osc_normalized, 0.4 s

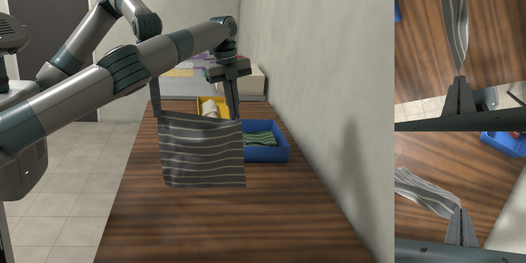R 730 72 299, 20 0 -98, 95 24 19, 2. L 493 83 297, 10 0 -100, -3 -100 0, 2. Base. Camera 613 -1010 676, 0 93 -37, 100 1 2

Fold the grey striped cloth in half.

[0.015, 0.053, -0.181, 0.011, 0.000, -0.093, 1.00, -0.006, -0.004, -0.067, -0.006, -0.012, 0.012, 0.98, 0.000, 0.000, 0.000]
